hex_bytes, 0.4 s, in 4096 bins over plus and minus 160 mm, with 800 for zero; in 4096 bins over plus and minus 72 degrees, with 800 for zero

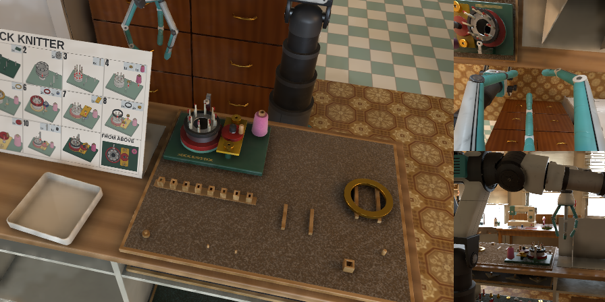R -157 592 914, 0 100 0, -79 0 61, 63, tips 0 -36 200, 34 20 200, -34 19 200. Base. Camera 1583, 3 72 69, 100 -4 0

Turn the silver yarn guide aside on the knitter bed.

80679B7E67FE8002AED678008B08017767B78018887B6801800800800
